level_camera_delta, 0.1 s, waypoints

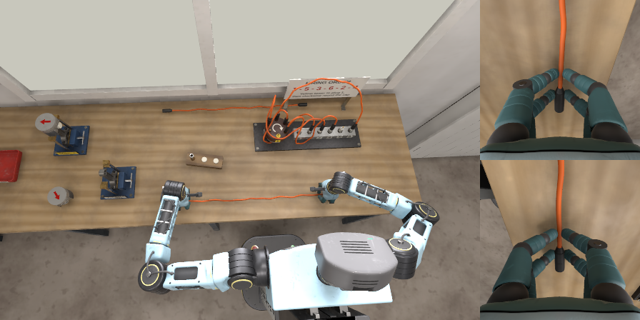R 402 1270 259, 0 100 1, -4 -1 100, 4, tips 18 -10 132, 19 9 132, -19 12 131, -19 -14 131. L -223 1269 227, 0 100 0, 4 0 -100, 3, tips 18 11 132, 19 -9 132, -19 -13 130, -19 13 131. Base. Camera 1306, 2 95 31, 100 -2 0

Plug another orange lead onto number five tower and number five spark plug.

R498482498499499501496t500539470i500450449m500453457r500547457 L502482499500501500497t500460469i500550449m500547457r500452456 B499500500
